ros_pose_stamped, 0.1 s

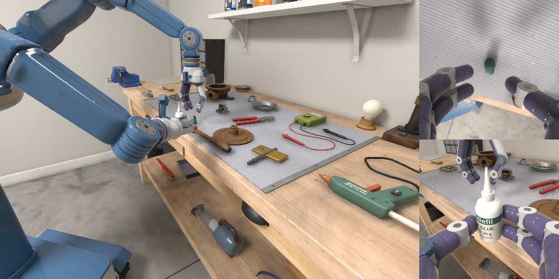R 656 156 79, 0 98 -20, 100 0 0, 21, tips 0 -19 145, 12 19 146, -12 20 146. L 643 345 68, 0 0 -100, 88 -47 0, 34, tips 0 26 145, 12 -25 147, -12 -25 147. Camera 878 -405 305, -20 88 -43, 97 23 0
right_pose: {position: {x: 0.6564, y: 0.1565, z: 0.0792}, orientation: {x: -0.549, y: -0.547, z: -0.447, w: 0.447}}
right_gripper: {position: 0.0213}
right_thumb: {thumb_x: 0.0000, thumb_y: -0.0189, thumb_z: 0.1447}
right_index: {index_x: 0.0115, index_y: 0.0195, index_z: 0.1460}
right_middle: {middle_x: -0.0115, middle_y: 0.0196, middle_z: 0.1460}
left_pose: {position: {x: 0.6427, y: 0.3454, z: 0.0682}, orientation: {x: -0.857, y: -0.515, z: 0.000, w: 0.000}}
left_gripper: {position: 0.0337}
left_thumb: {thumb_x: 0.0000, thumb_y: 0.0262, thumb_z: 0.1453}
left_index: {index_x: 0.0115, index_y: -0.0248, index_z: 0.1468}
left_middle: {middle_x: -0.0115, middle_y: -0.0245, middle_z: 0.1469}

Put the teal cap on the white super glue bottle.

right_pose: {position: {x: 0.6553, y: 0.1568, z: 0.0790}, orientation: {x: -0.549, y: -0.546, z: -0.447, w: 0.448}}
right_gripper: {position: 0.0067}
right_thumb: {thumb_x: 0.0000, thumb_y: -0.0047, thumb_z: 0.1388}
right_index: {index_x: 0.0115, index_y: 0.0079, index_z: 0.1424}
right_middle: {middle_x: -0.0115, middle_y: 0.0085, middle_z: 0.1425}
left_pose: {position: {x: 0.6435, y: 0.3464, z: 0.0620}, orientation: {x: -0.857, y: -0.515, z: 0.000, w: 0.000}}
left_gripper: {position: 0.0316}
left_thumb: {thumb_x: 0.0000, thumb_y: 0.0242, thumb_z: 0.1452}
left_index: {index_x: 0.0115, index_y: -0.0228, index_z: 0.1468}
left_middle: {middle_x: -0.0115, middle_y: -0.0225, middle_z: 0.1469}
